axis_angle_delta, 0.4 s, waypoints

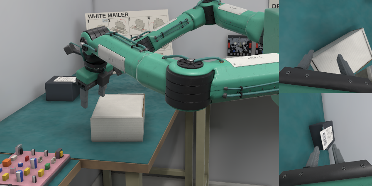R 734 -414 114, 90 -11 -43, 43 -5 90, 36. L 702 16 126, 13 -40 -90, -63 -74 24, 67. Base. Camera 549 1372 524, 1 -96 -27, -100 0 -2

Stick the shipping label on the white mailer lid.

right position: 0.0 0.0 0.0; rotation: 0.61 0.77 0.18 0.4
left position: -10.1 4.5 0.9; rotation: 0.13 -0.60 -0.79 36.3; gripper: 5.0
base: 0.0 0.0 0.0
